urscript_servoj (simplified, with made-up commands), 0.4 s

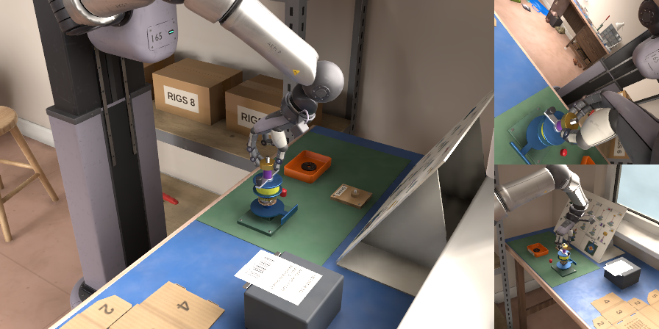R joints 113 7 29 75 -23 -83 -158, 447 -81 131, 0 0 -100, -100 -9 0, 23, tips 12 21 104, 20 57 105, 5 57 105, -8 34 52. Torso joints 744. Base. Camera 931 -831 652, -50 70 -51, 82 57 -1
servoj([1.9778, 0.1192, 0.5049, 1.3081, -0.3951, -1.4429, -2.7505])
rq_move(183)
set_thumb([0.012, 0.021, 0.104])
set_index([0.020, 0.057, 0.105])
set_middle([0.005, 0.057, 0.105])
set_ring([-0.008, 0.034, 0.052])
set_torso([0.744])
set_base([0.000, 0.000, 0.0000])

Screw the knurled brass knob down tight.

servoj([2.0941, 0.3576, 0.4035, 1.5476, -0.0112, -0.9918, -2.1670])
rq_move(230)
set_thumb([0.015, 0.036, 0.100])
set_index([0.019, 0.049, 0.103])
set_middle([0.005, 0.049, 0.102])
set_ring([-0.008, 0.034, 0.049])
